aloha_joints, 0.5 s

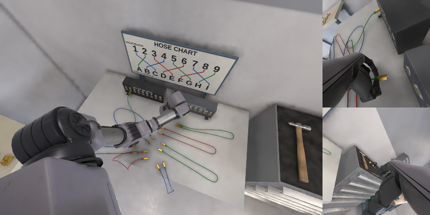R joints -25 15 140 0 -50 0, 406 -311 295, 48 -16 -86, 87 20 44, 96, tips 15 -12 123, 26 105 124, 5 106 125, -16 106 122, -40 102 103. L joints 13 9 73 -1 -101 148, 428 391 42, 30 -15 -94, 83 -46 33, 0, tips 15 -35 108, 22 -54 110, 5 -45 62, -12 -43 56, -28 -41 51. Torso joints 601. Base. Head 62 62. Camera 190 57 896, 22 41 -88, 88 -47 0
[0.227, 0.161, 1.275, -0.018, -1.761, 2.586, 0.00, 0.015, -0.035, 0.108, 0.022, -0.054, 0.110, 0.005, -0.045, 0.062, -0.012, -0.043, 0.056, -0.028, -0.041, 0.051, -0.434, 0.259, 2.442, -0.004, -0.874, -0.001, 1.00, 0.015, -0.012, 0.123, 0.026, 0.105, 0.124, 0.005, 0.106, 0.125, -0.016, 0.106, 0.122, -0.040, 0.102, 0.103, 0.601, 0.000, 0.000, 0.000, 1.078, 1.083]

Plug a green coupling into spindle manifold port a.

[0.284, 0.177, 1.182, -0.019, -1.720, 2.567, 0.00, 0.018, -0.041, 0.105, 0.021, -0.048, 0.106, 0.005, -0.045, 0.063, -0.012, -0.043, 0.056, -0.028, -0.041, 0.050, -0.435, 0.260, 2.442, -0.004, -0.874, 0.000, 1.00, 0.015, -0.012, 0.123, 0.026, 0.105, 0.124, 0.005, 0.106, 0.125, -0.016, 0.106, 0.122, -0.040, 0.102, 0.103, 0.601, 0.000, 0.000, 0.000, 1.078, 1.083]
